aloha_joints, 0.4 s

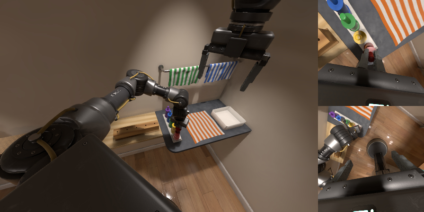R joints 144 -15 -110 66 -85 61 163, 454 56 618, 0 0 -100, 0 -100 0, 110. L joints 82 25 -104 94 -69 -22 161, 563 182 159, 24 1 -97, 6 -100 1, 15. Torso joints 878. Base. Head 35 44. Camera 119 47 779, 60 41 -69, 57 -82 0
[1.437, 0.429, -1.816, 1.648, -1.196, -0.379, 2.818, 0.13, 2.512, -0.254, -1.927, 1.155, -1.477, 1.066, 2.854, 1.00, 0.878, 0.000, 0.000, 0.000, 0.603, 0.761]

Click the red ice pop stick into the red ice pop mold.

[1.424, 0.433, -1.814, 1.644, -1.185, -0.390, 2.806, 0.00, 2.511, -0.256, -1.927, 1.153, -1.476, 1.066, 2.854, 1.00, 0.879, 0.000, 0.000, 0.000, 0.603, 0.761]
